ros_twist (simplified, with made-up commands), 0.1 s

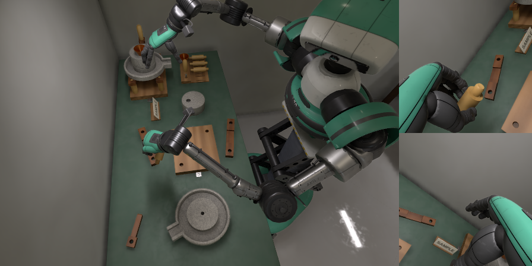R 557 -215 403, -1 0 -100, 100 0 -1, 96, tips 15 -12 123, 21 106 124, 4 106 125, -13 107 122, -28 104 102. L 606 40 249, -10 -16 -98, -82 57 -2, 23, tips 16 -29 123, 20 -68 125, 4 -67 125, -12 -62 121, -28 -66 109. Base. Camera 548 490 976, -10 -55 -83, -98 17 0

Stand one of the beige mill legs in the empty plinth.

right_twist: {linear: {x: 0.000, y: 0.000, z: 0.000}, angular: {x: 0.00, y: 0.00, z: 0.00}}
right_gripper: {position: 0.096}
right_thumb: {thumb_x: 0.000, thumb_y: 0.000, thumb_z: 0.000}
right_index: {index_x: 0.000, index_y: 0.000, index_z: 0.000}
right_middle: {middle_x: 0.000, middle_y: 0.000, middle_z: 0.000}
right_ring: {ring_x: 0.000, ring_y: 0.000, ring_z: 0.000}
right_little: {little_x: 0.000, little_y: 0.000, little_z: 0.000}
left_twist: {linear: {x: 0.000, y: 0.000, z: 0.000}, angular: {x: 0.00, y: 0.00, z: 0.00}}
left_gripper: {position: 0.008}
left_thumb: {thumb_x: 0.000, thumb_y: 0.000, thumb_z: 0.000}
left_index: {index_x: 0.000, index_y: 0.000, index_z: 0.000}
left_middle: {middle_x: 0.000, middle_y: 0.000, middle_z: 0.000}
left_ring: {ring_x: 0.000, ring_y: 0.000, ring_z: 0.000}
left_little: {little_x: 0.000, little_y: 0.000, little_z: 0.000}
cmd_vel: {linear: {x: 0.000, y: 0.000}, angular: {z: 0.00}}
